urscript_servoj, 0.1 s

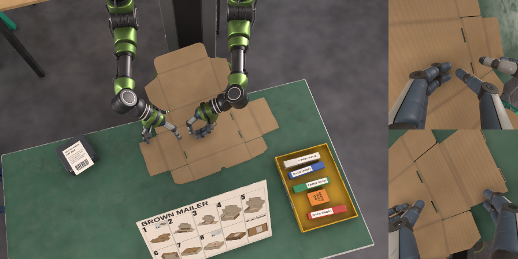R joints -8 0 92 53 -75 83, 516 -49 834, 27 24 -93, 7 -97 -23, 113, tips 0 -65 146, 12 64 147, -12 65 146. L joints 2 -10 94 70 -71 68, 483 77 826, 41 -40 -82, 0 -90 43, 7, tips 0 13 145, 12 -12 147, -12 -11 146. Torso joints 684. Base. Camera 1007 178 2210, -36 -7 -93, -9 100 -4
servoj([-0.1335, 0.0036, 1.6036, 0.9296, -1.3166, 1.4472]) # right
rq_move(27) # right
set_thumb([0.000, -0.065, 0.146]) # right
set_index([0.012, 0.064, 0.147]) # right
set_middle([-0.012, 0.065, 0.146]) # right
servoj([0.0267, -0.1668, 1.6386, 1.2263, -1.2433, 1.1819]) # left
rq_move(241) # left
set_thumb([0.000, 0.013, 0.145]) # left
set_index([0.012, -0.012, 0.147]) # left
set_middle([-0.012, -0.011, 0.146]) # left
set_torso([0.684])
set_base([0.000, 0.000, 0.0000])

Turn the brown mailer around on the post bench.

servoj([-0.1646, 0.1551, 1.4109, 0.9432, -1.2480, 1.3897]) # right
rq_move(28) # right
set_thumb([0.000, -0.066, 0.146]) # right
set_middle([-0.012, 0.064, 0.147]) # right
servoj([0.0269, -0.1660, 1.6381, 1.2263, -1.2441, 1.1826]) # left
rq_move(238) # left
set_index([0.012, -0.012, 0.146]) # left
set_middle([-0.012, -0.012, 0.146]) # left
set_base([0.000, 0.000, 0.0001])
